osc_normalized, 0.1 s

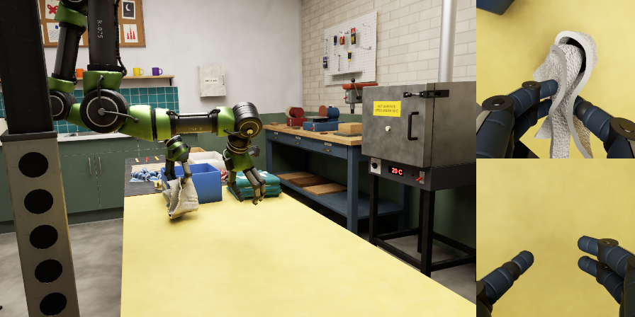R 403 -264 942, 24 -5 -97, 28 -95 12, 45, tips 0 -31 146, 12 31 146, -12 30 147. L 315 75 930, -1 6 -100, 53 -84 -6, 4, tips 0 14 145, 12 -6 147, -12 -7 147. Base. Camera -110 -1109 1227, 49 86 -17, 86 -50 -4

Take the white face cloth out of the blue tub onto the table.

[0.000, 0.000, 0.000, 0.000, 0.000, 0.000, 0.29, 0.000, 0.000, 0.000, 0.000, 0.000, 0.000, 0.000, 0.000, 0.000, 0.026, -0.042, -0.043, 0.029, 0.030, -0.002, 1.00, 0.000, 0.000, 0.000, 0.000, 0.000, 0.000, 0.000, 0.000, 0.000, 0.000, 0.000, 0.000]
